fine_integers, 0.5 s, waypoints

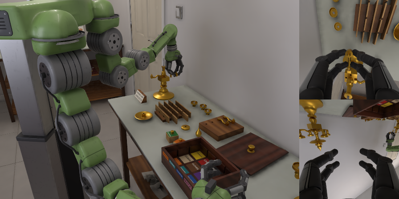R 544 -260 1005, 52 85 0, -85 52 0, 54, tips 18 -35 146, 18 35 147, -18 35 147, -18 -34 147. L 363 647 985, 12 7 -99, -83 -54 -14, 12, tips 18 14 146, 18 -14 146, -18 -9 146, -18 10 146. Base. Camera 406 -842 1495, -12 90 -42, 99 12 -2
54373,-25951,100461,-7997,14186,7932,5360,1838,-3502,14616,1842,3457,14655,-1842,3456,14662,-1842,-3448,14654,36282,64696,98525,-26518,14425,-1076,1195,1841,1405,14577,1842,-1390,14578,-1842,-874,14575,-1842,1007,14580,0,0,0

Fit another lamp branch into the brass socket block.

54368,-25930,100471,-7990,14183,7934,5384,1838,-3522,14619,1842,3463,14659,-1842,3542,14665,-1842,-3456,14657,32581,69874,97519,-26489,14479,-988,0,1841,-274,13784,1842,982,13403,-1842,1420,13287,-1842,-1453,13204,-7,-14,-3
